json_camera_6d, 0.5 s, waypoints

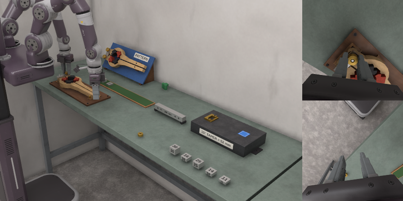R -268 -27 1794, -1 90 44, -8 -44 89, 38. L -553 -187 2404, 0 90 44, 96 12 -25, 26. Base. Camera 961, 0 -90 -44
{"right": {"position": [-0.268, -0.027, 1.794], "rotation": [-0.997, 0.027, -0.074, -0.078, -0.440, 0.895], "gripper": 0.038}, "left": {"position": [-0.553, -0.187, 2.404], "rotation": [0.275, -0.418, 0.866, 0.962, 0.122, -0.246], "gripper": 0.026}, "base": [0.000, 0.000, 0.000]}

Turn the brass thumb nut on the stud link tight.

{"right": {"position": [-0.267, -0.027, 1.794], "rotation": [-0.997, 0.027, -0.074, -0.078, -0.440, 0.894], "gripper": 0.038}, "left": {"position": [-0.553, -0.186, 2.403], "rotation": [0.070, -0.434, 0.898, 0.998, 0.029, -0.064], "gripper": 0.037}, "base": [0.000, 0.000, 0.000]}
